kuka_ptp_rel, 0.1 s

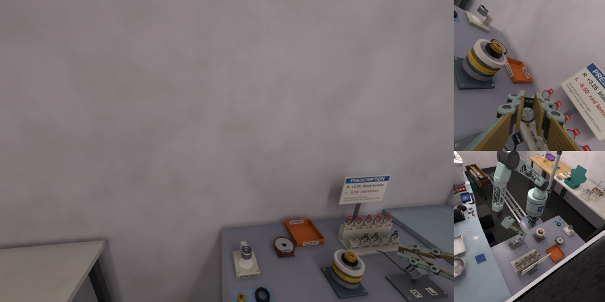R joints 75 48 115 72 75 -23, 493 -526 169, 83 43 -34, 55 -57 61, 18. Torso joints 148. Camera 72 198 757, 93 -11 -34, -12 -99 0

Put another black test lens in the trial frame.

PTP_REL {A1 0.52, A2 0.49, A3 1.13, A4 2.07, A5 0.99, A6 1.18}
GRIP(13.6)
